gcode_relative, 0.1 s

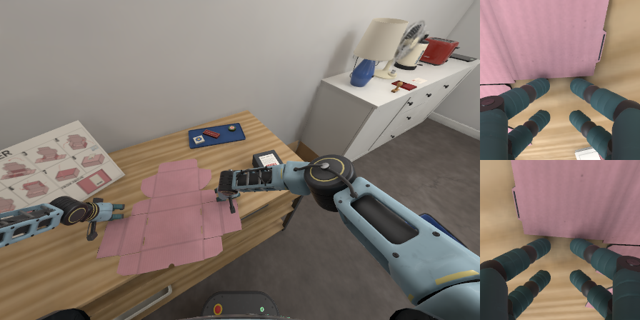R 521 57 822, 36 10 -93, -26 96 0, 17, tips 19 -16 131, 19 17 130, -19 18 131, -19 -18 131. L 430 514 823, 38 6 -92, -14 99 0, 19, tips 18 17 131, 19 -18 131, -19 -18 131, -19 18 131. Base. Head 0 48. Camera 128 0 1487, 67 0 -74, 0 -100 0

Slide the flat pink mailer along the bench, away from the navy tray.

T1 G91 G1 X0.4 Y1.3 Z-0.8 A-0.1 B0.4 C1.1 S23.0
T1 M100 (index) 0.0 0.4 1.0
T2 G91 G1 X-14.7 Y-1.9 Z0.1 A-0.1 B0.4 C2.5 S22.3
